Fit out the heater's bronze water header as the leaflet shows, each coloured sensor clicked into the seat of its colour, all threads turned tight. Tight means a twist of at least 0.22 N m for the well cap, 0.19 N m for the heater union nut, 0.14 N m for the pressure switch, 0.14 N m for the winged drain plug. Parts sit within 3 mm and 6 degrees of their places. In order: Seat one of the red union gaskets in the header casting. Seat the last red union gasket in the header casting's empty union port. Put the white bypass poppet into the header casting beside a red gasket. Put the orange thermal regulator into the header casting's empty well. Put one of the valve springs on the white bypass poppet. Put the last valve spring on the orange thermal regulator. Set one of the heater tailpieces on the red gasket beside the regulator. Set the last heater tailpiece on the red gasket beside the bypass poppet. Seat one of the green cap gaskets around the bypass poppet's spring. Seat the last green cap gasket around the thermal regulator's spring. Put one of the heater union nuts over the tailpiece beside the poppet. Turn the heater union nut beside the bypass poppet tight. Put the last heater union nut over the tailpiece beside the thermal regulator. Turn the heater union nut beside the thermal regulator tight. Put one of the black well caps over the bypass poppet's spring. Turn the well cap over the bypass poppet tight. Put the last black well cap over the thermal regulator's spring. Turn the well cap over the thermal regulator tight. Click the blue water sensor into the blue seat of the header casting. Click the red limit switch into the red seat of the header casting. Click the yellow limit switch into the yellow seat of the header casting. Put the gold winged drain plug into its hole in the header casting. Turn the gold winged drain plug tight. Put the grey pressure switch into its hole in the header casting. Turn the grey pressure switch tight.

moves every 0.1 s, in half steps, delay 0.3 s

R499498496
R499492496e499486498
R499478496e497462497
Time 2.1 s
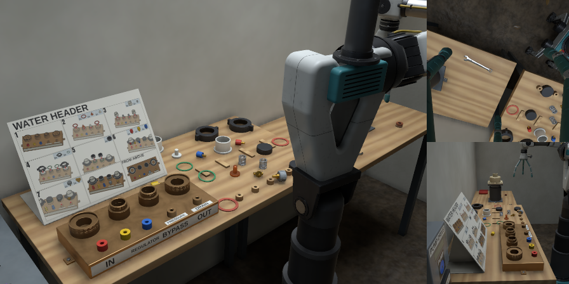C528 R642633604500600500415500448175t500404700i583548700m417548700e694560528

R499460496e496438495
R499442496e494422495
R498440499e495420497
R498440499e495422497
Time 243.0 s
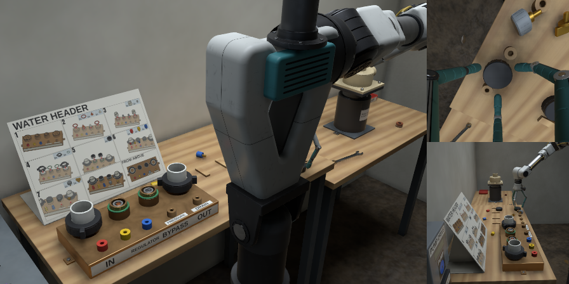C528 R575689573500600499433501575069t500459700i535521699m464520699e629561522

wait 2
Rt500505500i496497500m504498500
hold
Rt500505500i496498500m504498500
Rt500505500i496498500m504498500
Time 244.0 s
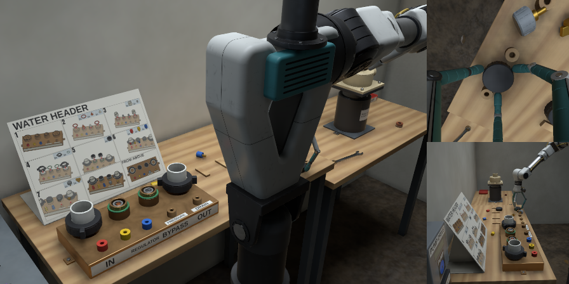C528 R575691573500600499433501575056t500466700i530518700m470518699e628562522

Rt500513496i482489495m517489495
Rt500517495i477486493m522487493
R499486496m521488494
R499466496
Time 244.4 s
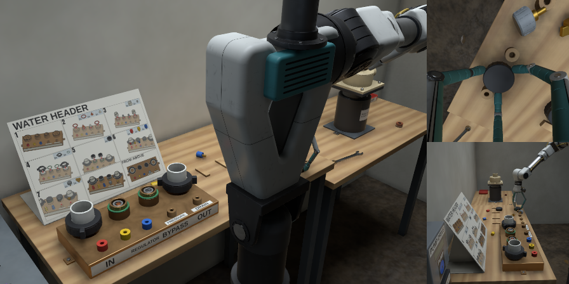C528 R575691573500600499433501575053t500469699i529517699m471517699e628562522

R499436496500492500500
R497408497500474500500
R482394487500448500500
R452398472500420500500
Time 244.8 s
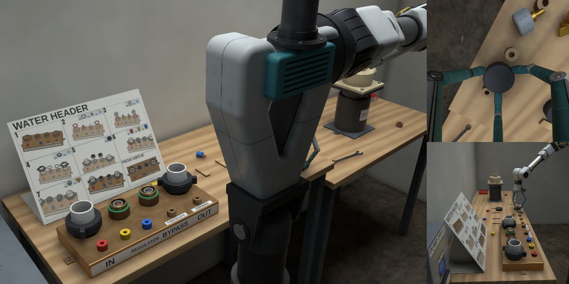C528 R575687573500600499433501574052t500470699i529517699m472517699e629560521

R422414454501398502500
R402434443501386502500
R392450436500382500500
R385462433500380500500
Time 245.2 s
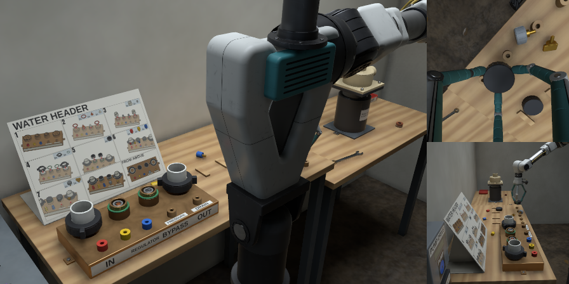C528 R569672570500600500410500544052t500470699i529518699m472517699e632555519

R383468434500380500500
R382474432500380500500
R382476432500380500500e450544542
R382480430499380502500
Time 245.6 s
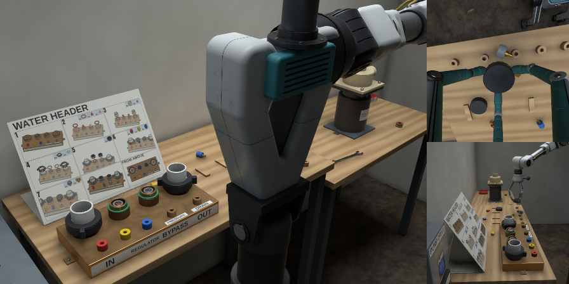C528 R551665560500600500402500479052t500470699i529518699m472517699e628559522

R380480431499380502500
R380482431501380502500
R380484431501380502500
R380484431501382502500
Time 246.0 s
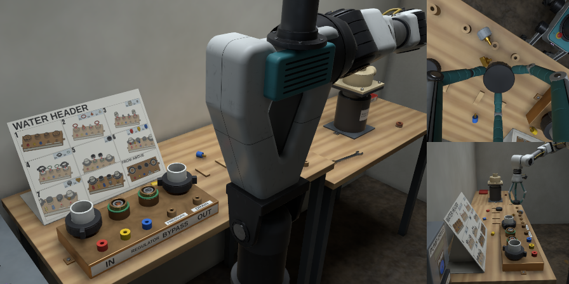C528 R532662549500600500437499423052t500470699i529518699m472517699e619567530

R382484430501382502500i478485493m521489494e402542543
R382482432502380501500
R382482432502380501500
R382484430502380501500
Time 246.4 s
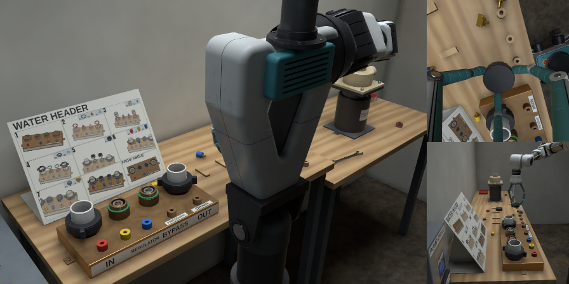C528 R512660539499600499498499400052t500470699i529517699m472517699e603576537

R380484431501380502500
R380486431501380502500
R380488431502380501500
R380492431502380501500
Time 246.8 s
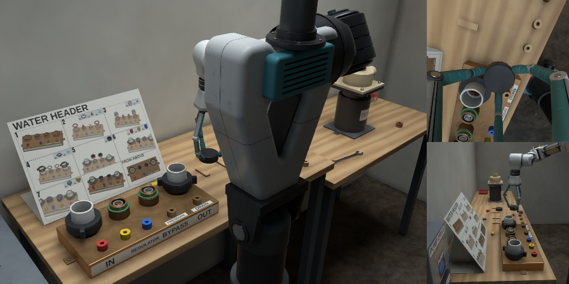C528 R496657529499600500554500416052t500470699i529517699m472517699e589581542

R382498430502382501500
R382504430502382501500
R392516436502392501500
R409532445501408502500
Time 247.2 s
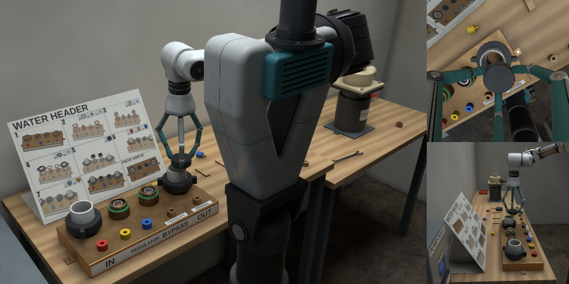C528 R474656517499600500597501476052t500470699i529517699m472517699e561585545

R434544461501436502500
R464550477501464502500
R486542489501484502500
R498526494
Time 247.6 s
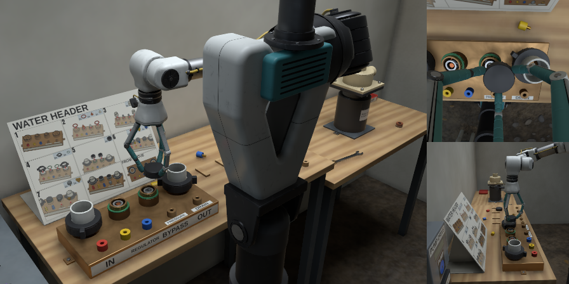C528 R458661509499600500595501530052t500470699i529517699m472517699e543586543

hold
R499502498500500500500
R499500498
Rt500515497i478487493m520487494
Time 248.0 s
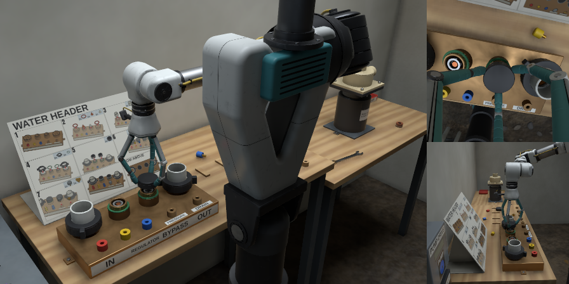C528 R456666507498600500593502537052t500470699i529517699m472517699e541589542

hold
R499508496501500498500
R498518494503500497500
R498526494
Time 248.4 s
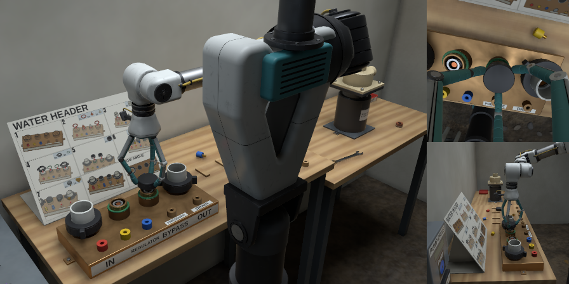C528 R456666508498600500593501537052t500469699i528517699m472517699e541589542

R498526494
R499518496i479486493m521489494
hold
hold
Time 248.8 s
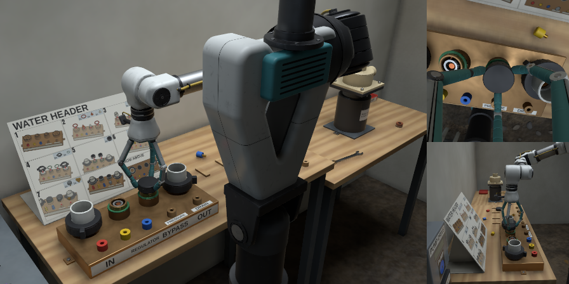C528 R456670507500600501593500537052t500469699i528517699m472516699e540590541

hold
R499502498500544500500t500515497i480486494m520490495
R499502498500590500500
R500502500500628500500t500514497i481487494m519490495
R500502500500642500500t500513497i481488494m518489495
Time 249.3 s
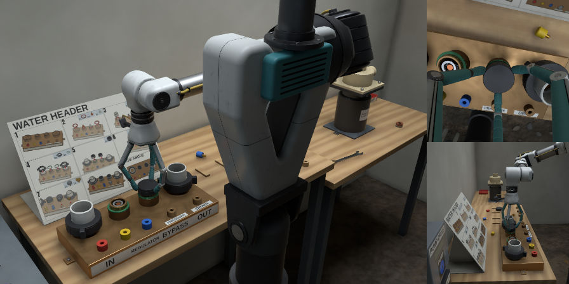C528 R456671507500600501593500536052t500469699i529517699m472517699e540591541

R501500502500646500500m517489495
R501500502499648498500i481489495
R501502502499648498500
R502502499501648498500
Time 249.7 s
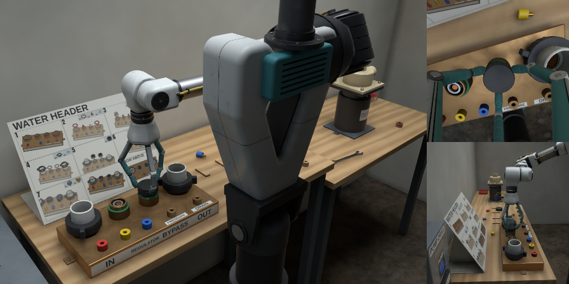C528 R455671507500600501596500471052t500469699i530517699m473518699e541597538

R502500499502648499500
R504500499502648499500
R504502499502650499500
R504502499500650500500
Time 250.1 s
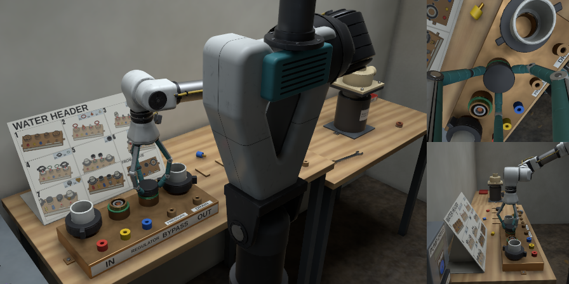C528 R456671508501600500545499411052t500469699i529517699m472517699e542604535

R504502499500648500500e512538476
R505502496500648500500t501512498i481489495m516489496e511520486
R505500496500646500500e508504498
R503500495500648500500e508504498
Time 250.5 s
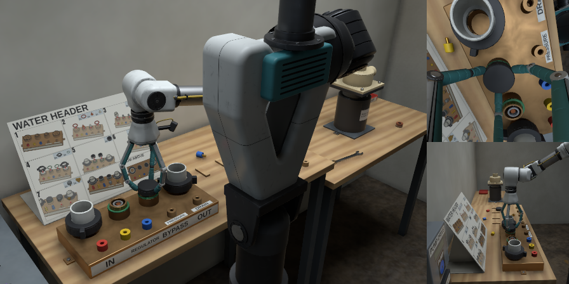C528 R456671508500600500474500403052t500469699i529517699m472517699e543610531

R503502495500648500500e506504498
R503502495500648500500e505508496
R503500495500646500500e504500501
R503500495500646500500e505508494
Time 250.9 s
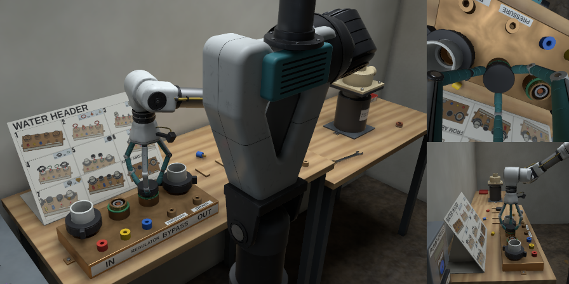C528 R456672508500600499407499462052t500469699i529517699m472517699e545613529

R500500494500646500500e503504497
R500502494500648500500e503508495
R500502494500648500500e501502498
R498502494500648500500e500500500
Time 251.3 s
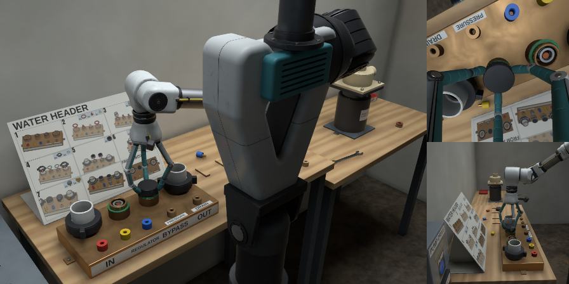C528 R456672507499600500409499542052t500469699i529517699m472517699e545614528

R498502494500646500500e499498502
R498500494500638500500e498492507
R499500496500600500500
R499500496500558500500
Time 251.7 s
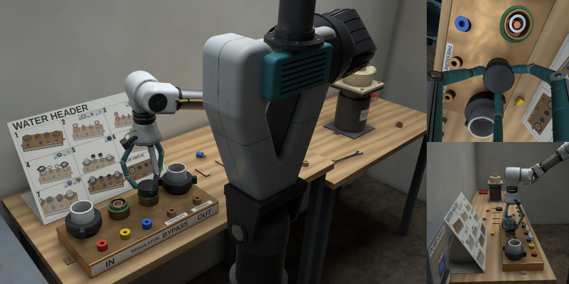C528 R456672507499600500459499591052t500469699i529517699m472517699e544614528

hold
hold
hold
hold
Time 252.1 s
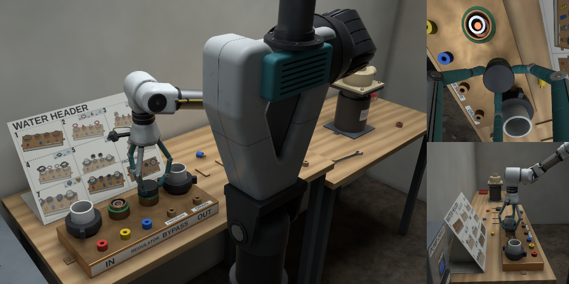C528 R456672507499600500520500598052t500469699i529517699m472517699e544613529

Rt500506499i490495498m508495498
R501498496t500501500i500500501m500500501
R499496498t500499500i501500500m499500500
R501494502499492498500t500498500i501500500m499500500
R499496502499452498500t500498500i501501500m498501500
R498498501499408498500t500497500i502501500m498501500e500462527
R498498499500374500500t500497500
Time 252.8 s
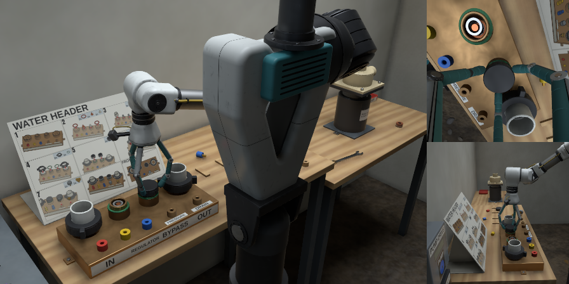C528 R456672507500600501524500597055t500468699i531518699m471518699e544613529

R499500498500360500500t500498500i501500500
R501498498500356500500t500498500m499500500
R501498498500354500500e498450530
R499498498500352500500m499500500
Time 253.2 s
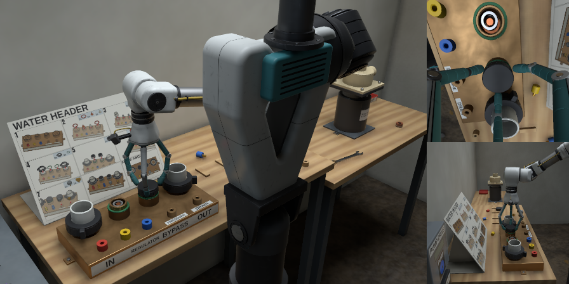C528 R456672508500600500475500597061t500464699i533519699m469519699e543607533

R499498498499352498500
R501498498499352498500
R501498498499352498500
R501498498500352500500e495454520
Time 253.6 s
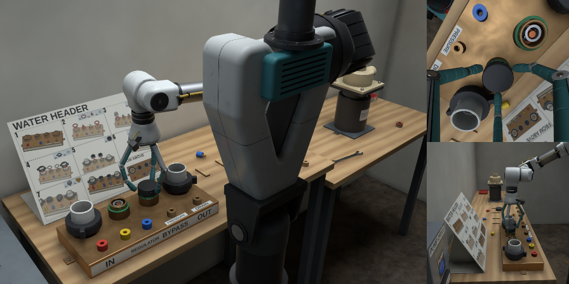C528 R456672508500600501412500548062t500463699i533519699m468519699e542599537

R499498498500352500500
R499498496500354500500
R499498496499354498500
R499498496499352498500
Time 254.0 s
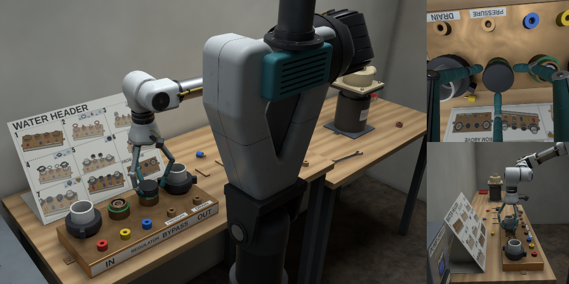C528 R456672508500600501405500468062t500462699i533519699m468519699e541592540

R499498498499352498500
R499498498500352500500
R501498498500352500500e493458512
R501496498500352500500
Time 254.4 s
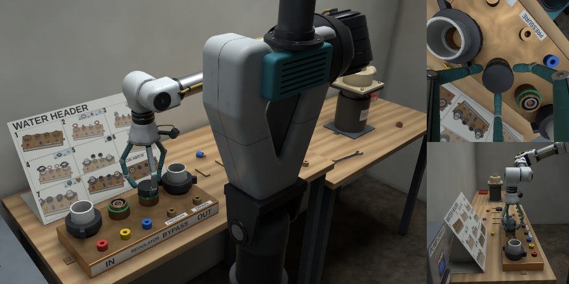C528 R456672508500600500459501409062t500462699i533519699m468519699e539586542

R499496498500352500500
R499498496499352498500
R499498496499354498500
R499498498500354500500
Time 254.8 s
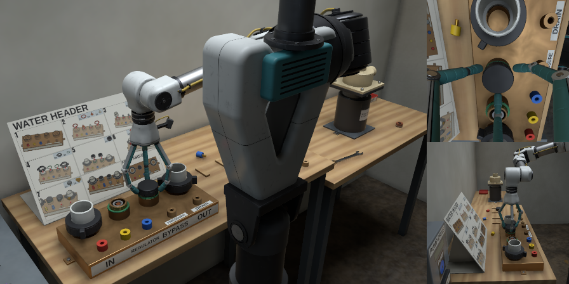C528 R456672508500600501539501408062t500462699i533519699m468519699e538580544

R501498498500360500500
R501498498500398500500
R501498498500442500500
hold
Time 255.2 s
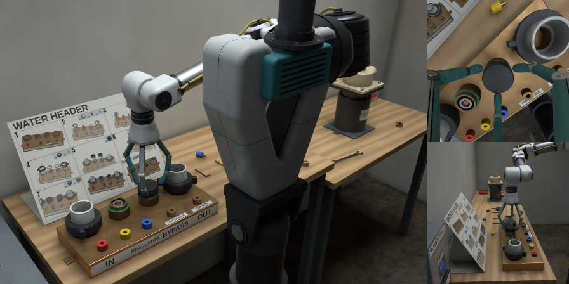C528 R456672508500600500594500466062t500462699i533519699m468519699e536575545

hold
hold
hold
R499498496500504500500t500505500i496498500m504498500
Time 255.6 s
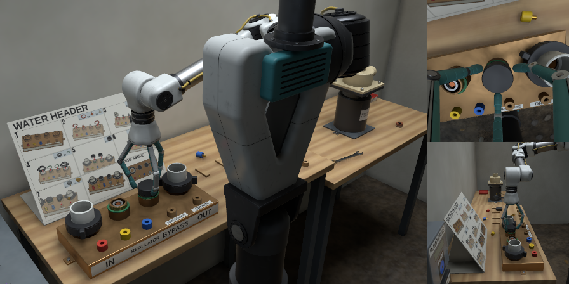C528 R456672508500600500600500500062t500462699i533519699m468519699e536574545

R499498496500506500500
R501498496500512500500t500505500i496498500m504498500e500496500
R501498498500524500500t500499500i496498500m499500500
R501498498500562500500t500501500i498499500m501499500
R501500496502604499500t500507498i492496498m508494498
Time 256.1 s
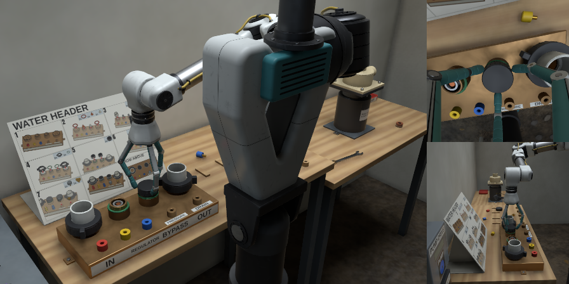C528 R456672507500600500600500499056t500466699i530517700m470518699e536574545

R501500496502636499500t500513497i485493496m515491496
R499498496502652499500t500515497i481491495m518489495
R501498496500656500500e513534494
R501498496500658500500m517490496
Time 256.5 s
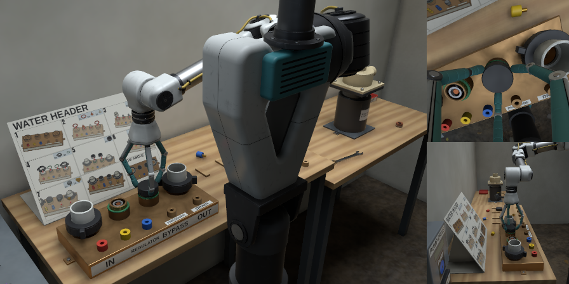C528 R456672508500600500593500462053t500467699i529515699m471517699e536576544

R501498496500658500500
R501498496502660499500
R499498496502660499500
R499498496502658499500
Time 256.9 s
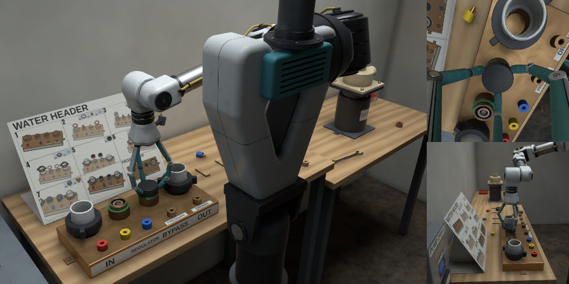C528 R456672507500600500531500405052t500468699i528515699m472517699e538582543

R499498496502658499500e514538490
R499498496500658500500
R499498496502658499500
R499498498502658499500
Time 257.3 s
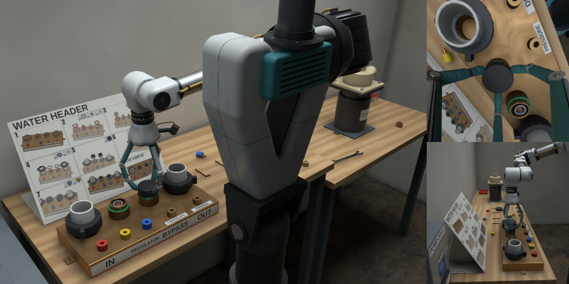C528 R456672507501600500446501416052t500468699i528515699m471517699e540589541

R501498498502658499500e514542483
R501498498502660501500
R501498498502660501500
R499498498502660499500e512544478
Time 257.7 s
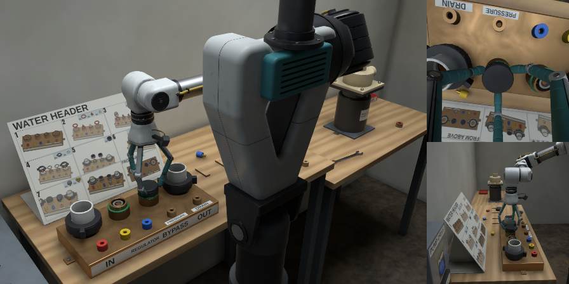C528 R456672507501600500401501488052t500468699i528515699m471517699e541596539

R499498498500658500500
R499498498500658500500t500512497i483490495m518490495
R501498498502658499500
R501498498502650499500e508548469
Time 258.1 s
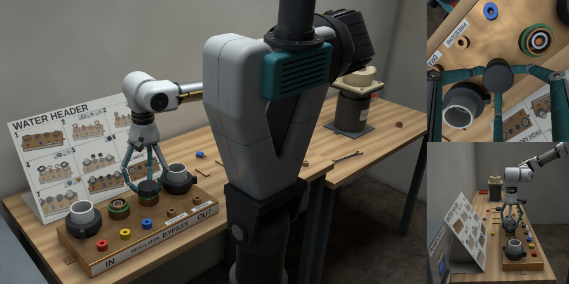C528 R456672507500600500428501570052t500468699i528516699m472517699e543604535

R501498498502610499500i481491495
hold
hold
R501498498500508500500i481493495
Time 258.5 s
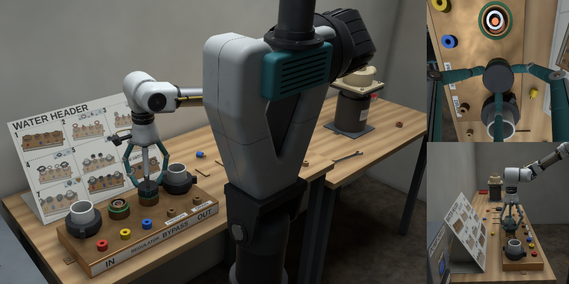C528 R456672507500600500505500600052t500468699i529515699m473518699e544611530

hold
hold
hold
R501496498t500506499i490496498m508494498
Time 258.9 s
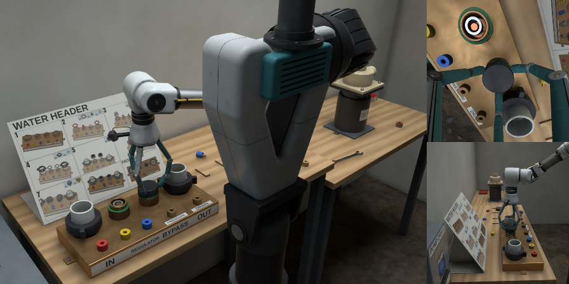C528 R456672507500600500523500597052t500468699i529515699m473518699e544612529

Rt500499500i500500501m500500501
R501494498i501500500m499501500
R501494498502492499500t500499500i501501500m499501500
R499496498502454499500t500499500i501501500m498501500
R499498498500410500500t500498500i501502500m497501500
R499500496500374500500t500498500e499454532
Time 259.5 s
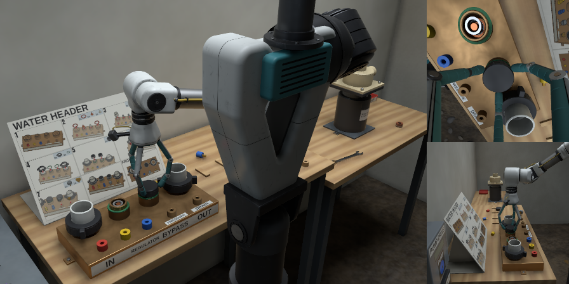C528 R456672507500600500523500597056t500466699i532516700m471519699e544612529

R499500496500360500500t500498500
R501500498500354500500
R501498498500354500500m499500500
R499498498500352500500i500501500
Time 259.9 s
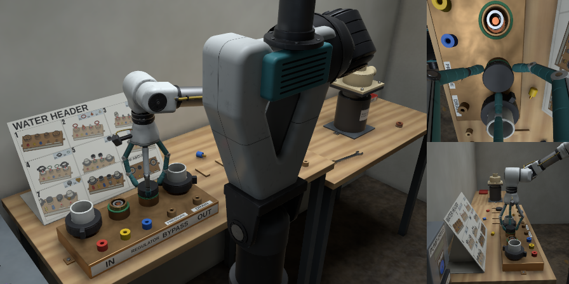C528 R456672507500600501466499594060t500464699i533518700m469520699e543607533

R499498496499352498500t500499501m499499500e495452526
R499498498499352498500
R499498498499352498500
R499498498499352498500
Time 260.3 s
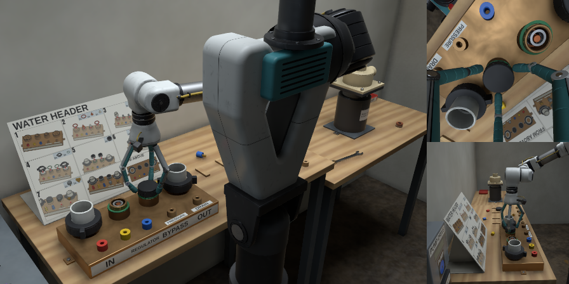C528 R456672507500600501412499548061t500463699i532518700m468520699e543601536

R501498496500352500500
R501498496500354500500e494456516
R499496498500354500500
R499496498499352498500
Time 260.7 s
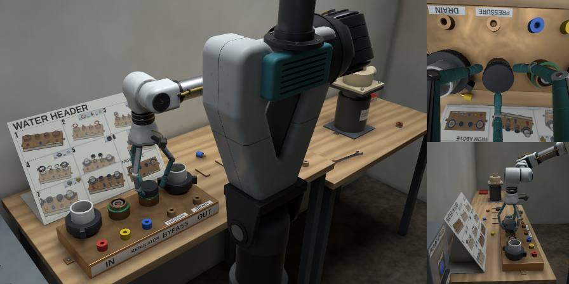C528 R456672507500600501409500458062t500462700i532519700m468519699e541593540

R499498498499352498500
R499498496500352500500
R501498498500352500500
R501498496500352500500e493460510
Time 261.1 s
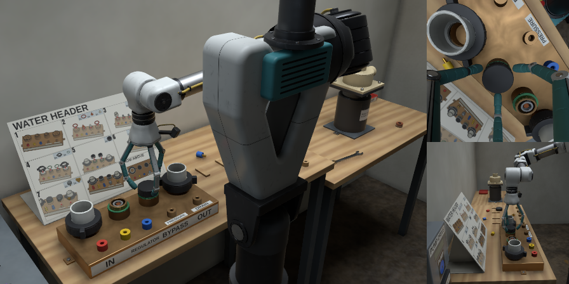C528 R456672507500600500459500409062t500462700i532519700m468519699e540587542

R499498498500352500500
R499498496500352500500
R499498498499352498500
R499496498500352500500
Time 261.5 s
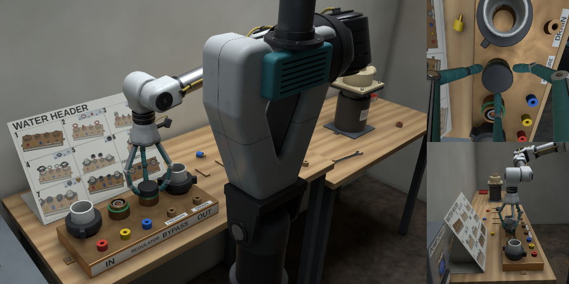C528 R456672507500600500549500413062t500462700i532519700m468519699e538580544

R499498498500360500500
R501498498500398500500
hold
hold
